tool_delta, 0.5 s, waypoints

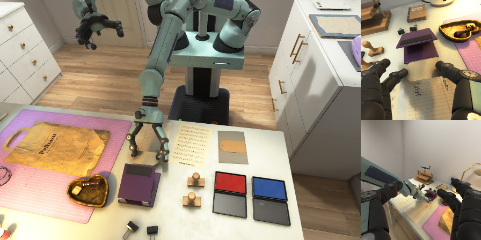R -296 343 722, 52 7 -85, -85 0 -52, 102, tips 0 -56 177, 15 85 178, -15 53 179. L -162 641 403, -12 66 -74, -96 11 25, 91, tips 0 48 177, 15 -85 178, -15 -45 179. Camera 700, -4 75 66, 100 5 0

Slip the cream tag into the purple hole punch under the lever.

R500500500500500500499t500500500i500500500m500501500 L512497532500500501485t500489498i500501500m500517497
